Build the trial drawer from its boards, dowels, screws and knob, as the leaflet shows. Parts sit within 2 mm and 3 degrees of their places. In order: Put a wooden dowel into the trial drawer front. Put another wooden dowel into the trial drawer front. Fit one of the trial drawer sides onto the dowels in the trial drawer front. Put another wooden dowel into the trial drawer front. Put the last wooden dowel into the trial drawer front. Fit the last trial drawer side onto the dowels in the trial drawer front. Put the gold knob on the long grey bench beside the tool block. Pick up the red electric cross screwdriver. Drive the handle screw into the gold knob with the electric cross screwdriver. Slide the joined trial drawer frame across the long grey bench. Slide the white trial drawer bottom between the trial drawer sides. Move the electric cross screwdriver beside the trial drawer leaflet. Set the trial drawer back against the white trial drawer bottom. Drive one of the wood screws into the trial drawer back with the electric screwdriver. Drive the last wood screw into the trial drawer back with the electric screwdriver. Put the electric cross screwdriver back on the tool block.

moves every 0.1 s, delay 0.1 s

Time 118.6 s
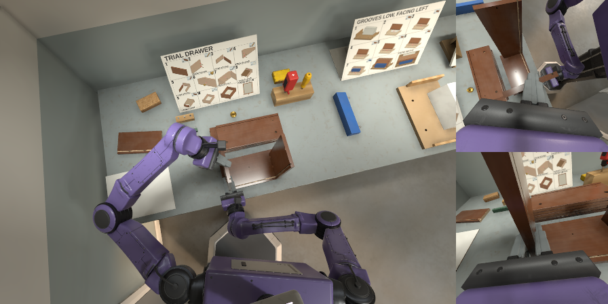C576 R498770289477533592597500524017e594752241 L499710292559579482472500404000e410700250

R500499501 L500500501
hold
hold
L501499500
hold
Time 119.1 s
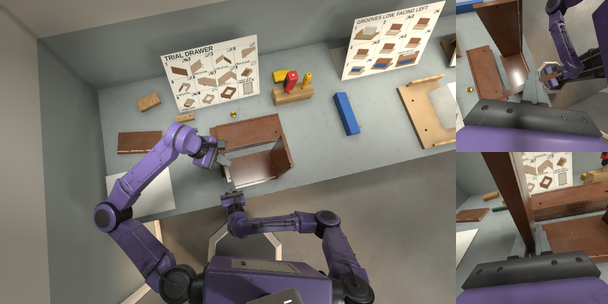C576 R498770289477534591597500524017e594753241 L499711293559579482472500404000e410701250

hold
R500499500 L501500500
R500500500 L501503500
R500502500 L501505499
R500503500 L500507499
R500504500 L500509499
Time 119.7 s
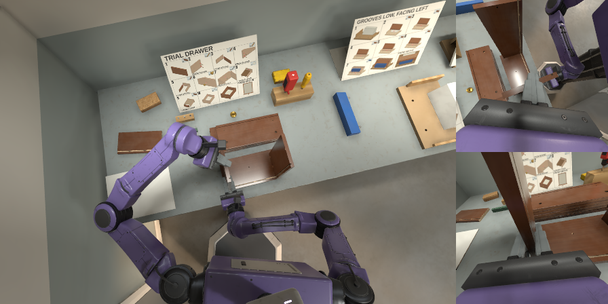C576 R498770289478534592597500524017e594753241 L499711293559579482472500404000e410701250

R500506500 L500511500
R500507500 L500513501
R501507500 L500515501
R501507500 L500516501
R501508500 L500517501
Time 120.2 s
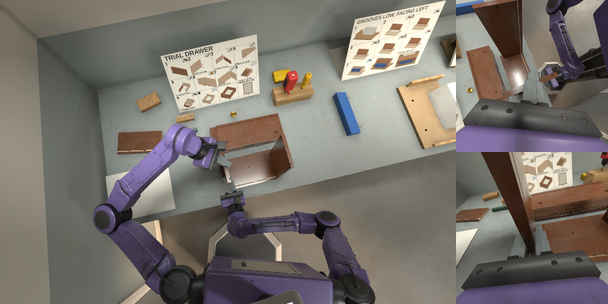C576 R498771289478533592597500524017e594753241 L499712292560578483472501404000e409701249

R501508500 L501518501
R501508500 L501520501
R501509500 L501521501
R500501502 L499501503500500500500
R500500501 L500500502499500501500
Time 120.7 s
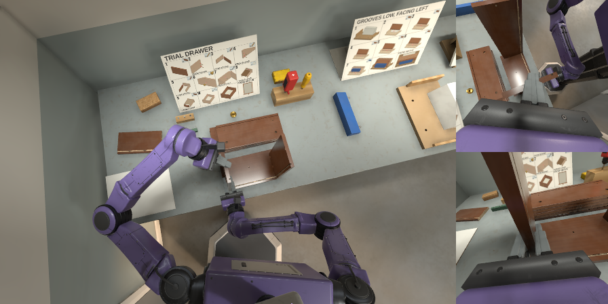C576 R498772289478533592597500524017e594753241 L499713292561578483472501404000e409702249

R500499501
hold
hold
hold
hold
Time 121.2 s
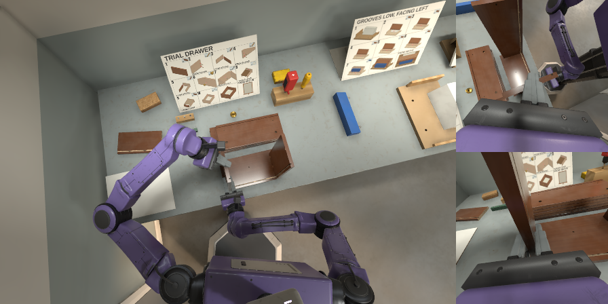C576 R498772289478534592597500524017e594753241 L499713293560578482472500404000e409702249

R500501499 L501502499500500501500
R501503499 L501504499
R501505499 L501506498
R501508499 L500509499
R501510499 L500511499
R501513499 L500514500
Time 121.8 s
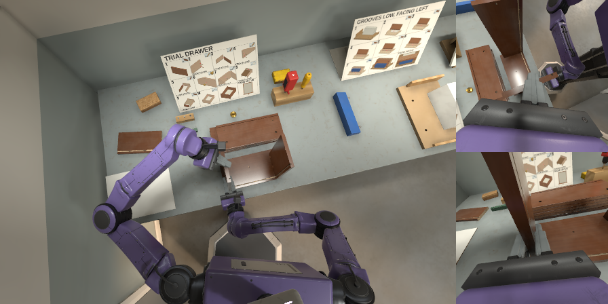C576 R497772289478533592597500524017e594753241 L499713292560578483472501404000e409701249

R501515500 L500516500
R501518500 L500518501
R501520500 L500521501
R501521500 L500523501
R499499504500500500500 L499502504499500500500
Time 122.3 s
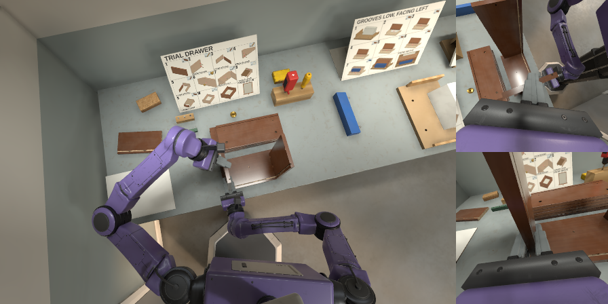C576 R498773289477532592597500524017e594753241 L499713292561578484472502404000e409701248

L498502505499500500500
R499497504
R499497503500500500500
hold
hold
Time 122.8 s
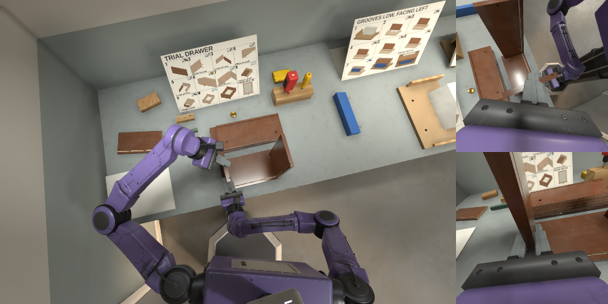C576 R497774289478533592597500523017e593753241 L499713293561577484472502404000e409702248

R500497502501500500523
R500497500 L500501499
R501498494 L500499499
R503496485
R507490470e507505492 L500497499
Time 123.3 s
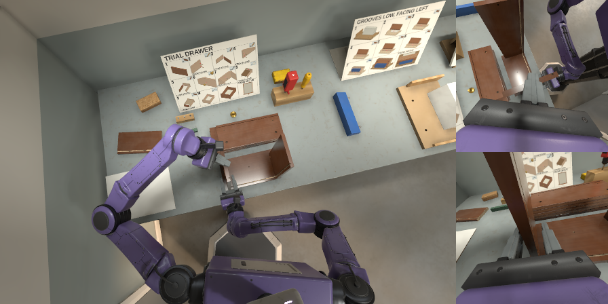C576 R497773290478532592597500523040e593753242 L499713293561578484472502404000e409701248

R512487458498499499500e511506489 L500496499
R524493459493496496500e525502490 L501495499
R537503470486492491495e540494495 L501496499
R551515486479488484500e559483498 L501496500
R561520498475483480500e570472498 L501496501
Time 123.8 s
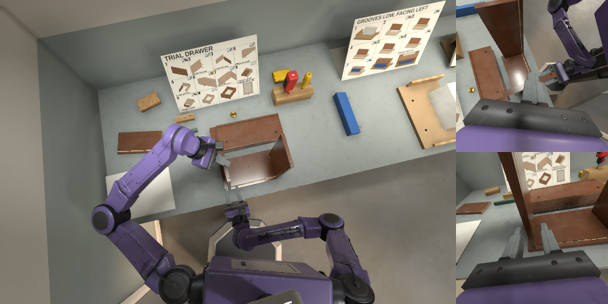C576 R503770277476538589596498527035e600754239 L498712293561578484472502404000e409701248

R568518503473479479500e577461494 L501495501
R571514502474477479500e580454489 L500495500
R573507499476475482500e577449479 L500495500
R573502497478475486500e573447470 L500495500
R573499497481476492500e568445458 L500496500
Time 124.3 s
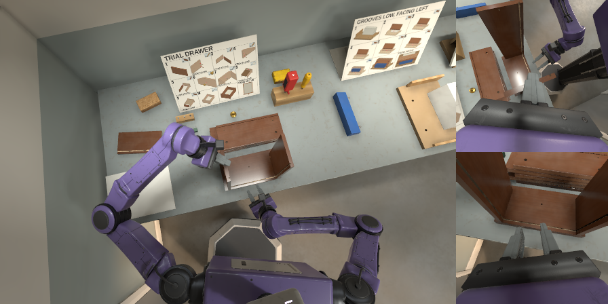C576 R529777277471571564583485554035e629740237 L499710293561578484472502404000e409700249

R571498499484477498500e561446449 L500496500
R568500506488481506500 L500496500
R564502517492485513500 L500496499
R556502534498492519500 L500496499
R548500549503497522500 L500497500
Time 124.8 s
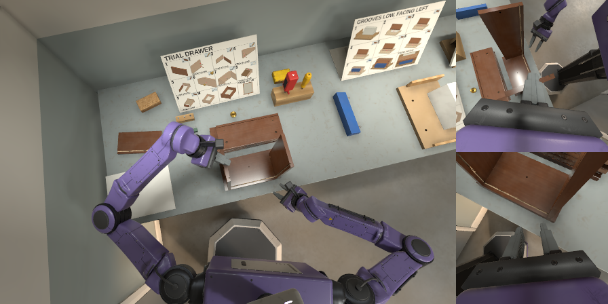C576 R556778278458583537562497578035e652720219 L499708293561578484472502404000e409699249

R538494563508503521500 L500497501
R529488570511506517500 L500498501
R520480571514509512500e494510511 L500498500
R513476567514509508500 L500498500
R507475556513508505500 L499497499
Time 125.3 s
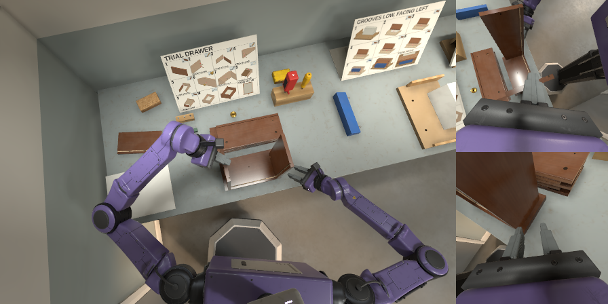C576 R570775300439567543562506578035e655716214 L499707293561578484472502404000e410699250

R504478545510507503500
R502485529507505502500
L500499500
hold
hold
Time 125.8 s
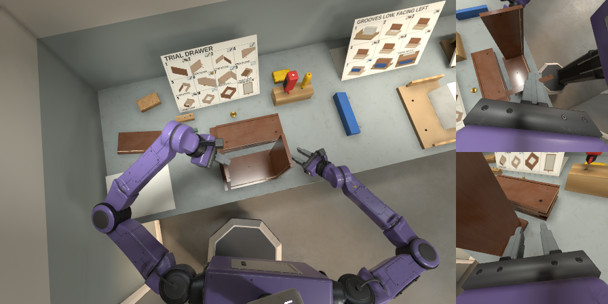C576 R571768317440557556569500573035e652719219 L499706293561578484472502404000e410699250

hold
B501500500
B508500504
R500500500 B521500512
B536501522
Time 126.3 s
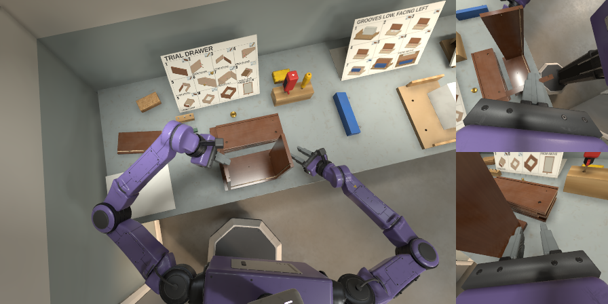C576 R571767318440557557569499573035e652719221 L498706293561578484472502404000e410699250

R499503505 L499503506 B549501529
B558502534
B563502537
L499500500 B563502538
B560502535
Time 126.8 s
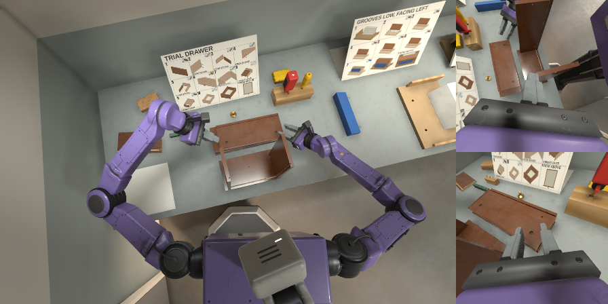C576 R557768347435557550561500579035e648719258 L487706316562578490482502402000e403699262

B552502531
B541501525
L500499498501500500500 B526501514
R502497496 L502498496
hold
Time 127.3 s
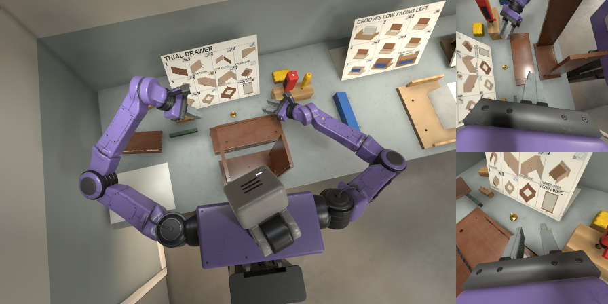C576 R540768374430557543553500585035e640719294 L474707336563578496492502400000e396699274

hold
hold
hold
R496503502499500499500 B500500500
R485508500494500494500
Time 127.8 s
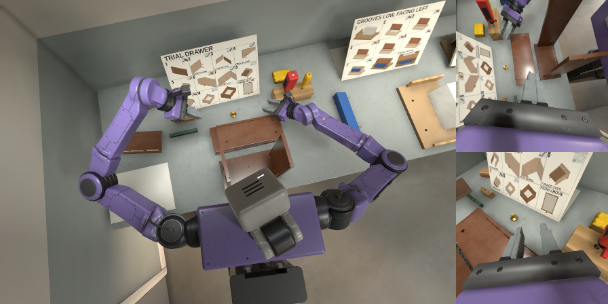C576 R541767373430557544553500585035e640719294 L475706335563578497492503400000e396699274

R471513498489501487500
R453518501483502478500
R440521504480503472500
R433522507478504468500
R431521506478505466500
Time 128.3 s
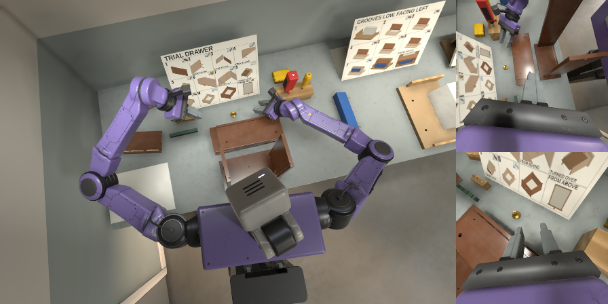C576 R529773373442574534554503584035e628721306 L475706335563578497492503400000e396699274

R434519504479505466500
R441518502481504469500
R458521500486503477500
R475524499
R490520499
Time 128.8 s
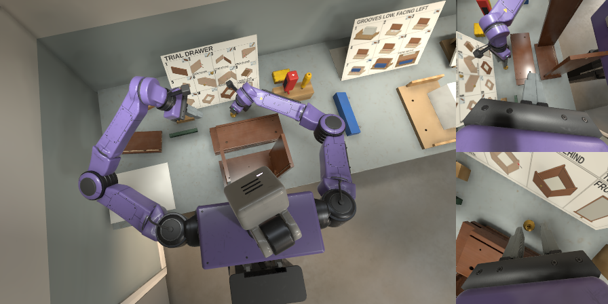C576 R505782375481597513559501581035e587715326 L474706335563578497492503400000e396699274

R498513499
R501505500500500500500
hold
hold
hold
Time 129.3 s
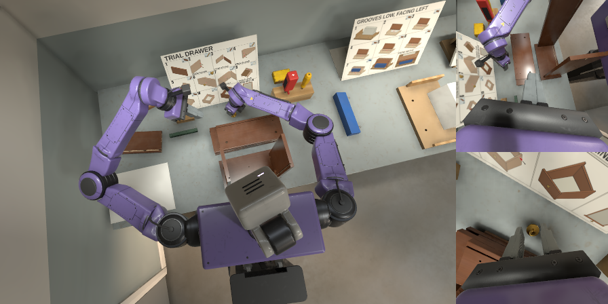C576 R502787374486599510560500580035e580717326 L475706335563578497492503400000e396699274

hold
hold
R499506501
R498512501
R497517501e494512496
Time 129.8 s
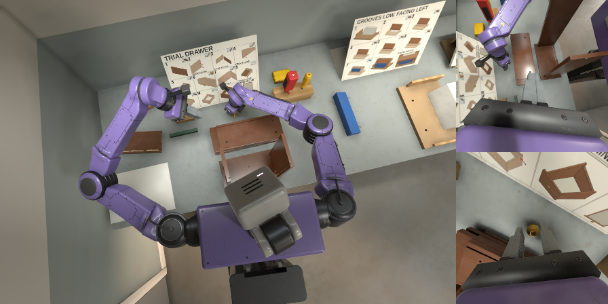C576 R502787375486599510560500580035e580717326 L475706335563578497492503400000e396699274

R499517501
R499512500
hold
hold
hold
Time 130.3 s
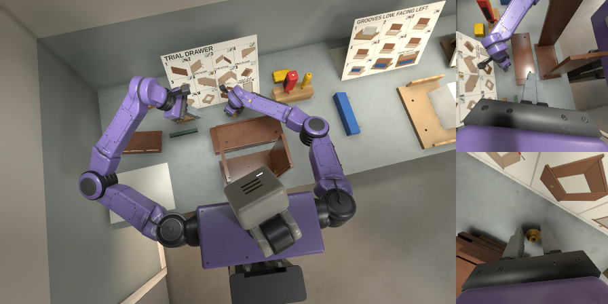C576 R501792375486599510560500580035e578720325 L474706335563578497492503400000e396699274

R500500500501500500465
hold
hold
hold
hold
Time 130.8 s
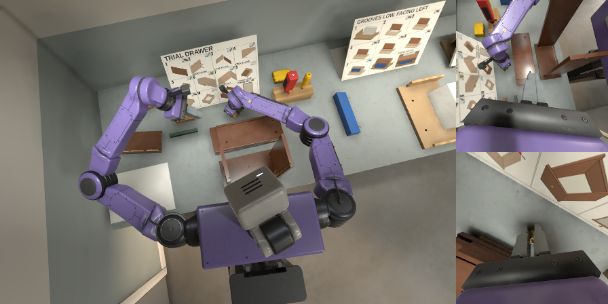C576 R501792375486598511560500580013e578720325 L475706335563578497492503400000e396699274

hold
R502486500500500501500
R507472502500500502500
R521461508502500505500
R538458513505500507500
R553461515508500507500
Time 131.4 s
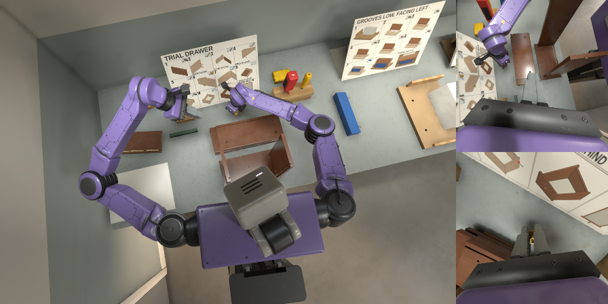C576 R504785376483598512560500580013e582717326 L474706335563578497492503400000e396699274

R563464513509500505500
R568470508510501502500
R571474503510501499500e565487478
R573479498510501495500e561487474
R574483494509501493500e556488471
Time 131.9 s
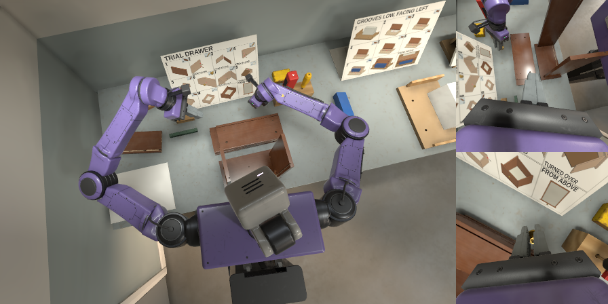C576 R529772381478594525560493579013e608712322 L475706335563578497492503400000e396699274

R576489489507500491500
R576495485505499490500
R575503481502497490500
R574509479499496491500
R572518479495495494500
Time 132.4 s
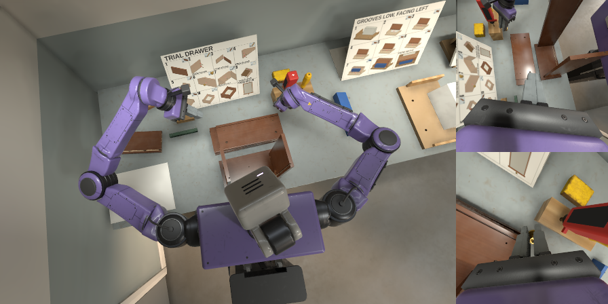C576 R558769376489594533558479579013e629707310 L475706335563578497492503400000e396699274

R570524482491496497500
R568531487488498501500
R566534493486502503500
R560536498485505505500
R553536502486507506500e502509495
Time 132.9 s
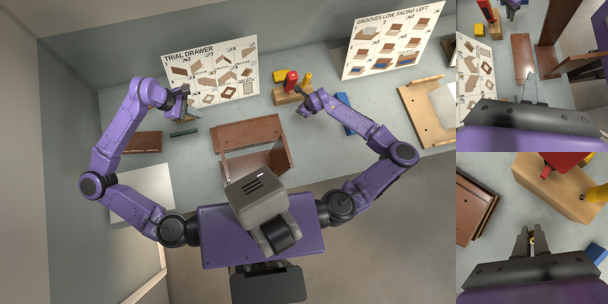C576 R585779371489597520555489583013e641705297 L475706335563578497492503400000e396699274

R537534503e499511499
R522532502e497512502
R509523501498501501500
hold
R500504500
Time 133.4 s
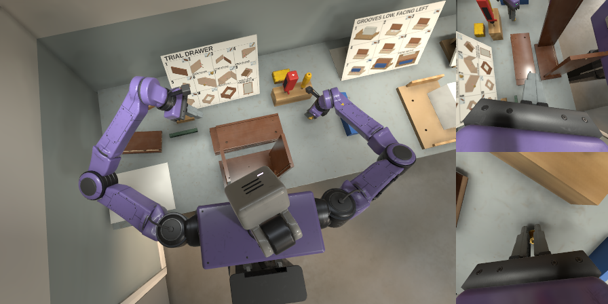C576 R597792372486598510560501580013e641709296 L475706335563578497492503400000e396699274

hold
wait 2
R500501500501500499500
R499502501
hold
hold
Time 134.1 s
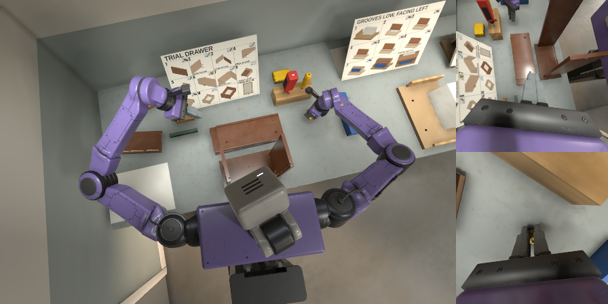C576 R597792372486598510560500580013e641709297 L475706335563578497492503400000e396699274

R500501500
hold
hold
R500501500500500500522
hold
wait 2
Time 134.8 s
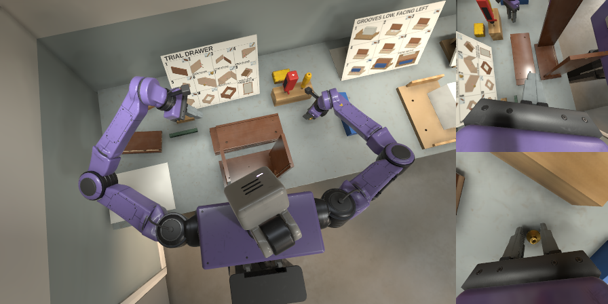C576 R597793372486598511560500580035e641710297 L475706335563578497492503400000e396699274

R500497500
R500494500
R500482500500501500500
R499467500499502501500
R496451503497511505531
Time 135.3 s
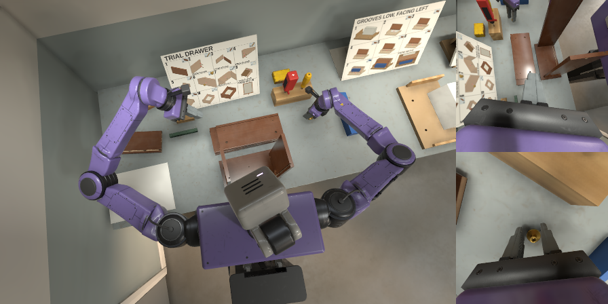C576 R597790373486598511560500580035e641709297 L475706335563578497492503400000e396699274

R492439507493524511500
R488432511490539518500
R485429514487549522500
R485430515485555523500
R486431517483557522500
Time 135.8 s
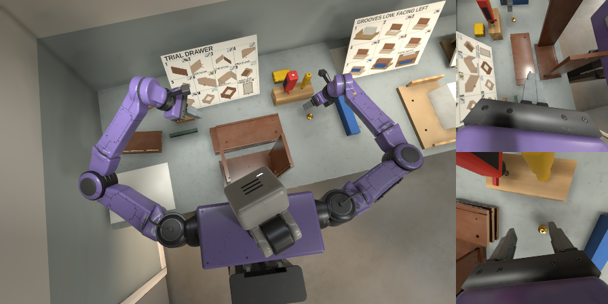C576 R593766376472596509585520548066e643704295 L474706335563578497492503400000e396699274

R487434520482559518500e496492506
R486437525481560514500e490492516
R482444530480560508500e482491526
R477453534479560500500e471488537
R470464534479559492500
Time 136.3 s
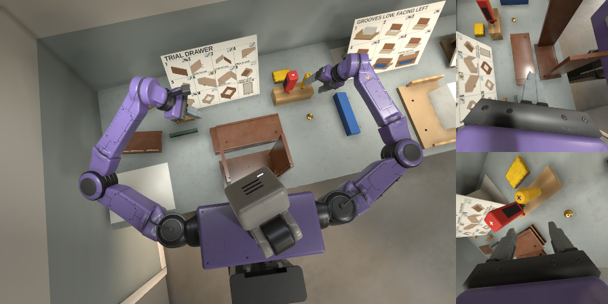C576 R587741385462591513585540467066e640700299 L475706335563578497492503400000e396699274

R463476531479559485500
R459486525480556481500
R457494518482551479500
R464502511486541481500
R474511506490528486500
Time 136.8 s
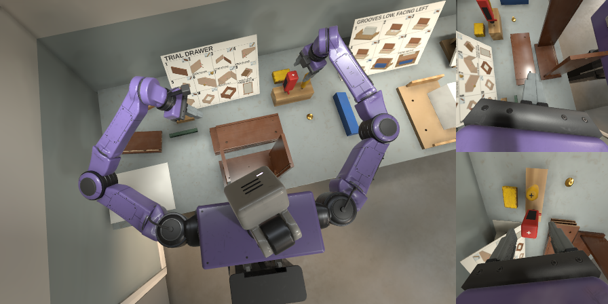C576 R573734395490599505541509409066e620692317 L474706335563578497492503400000e396699274

R486515503495516492500
hold
R499507500
hold
hold
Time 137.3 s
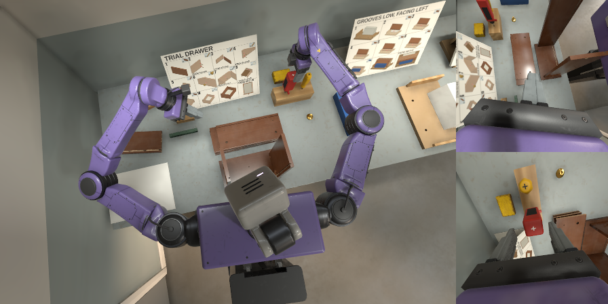C576 R568738396500600500523500403066e608691323 L475706335563578497492503400000e396699274

hold
hold
hold
hold
R500508498
R500518497500499499500
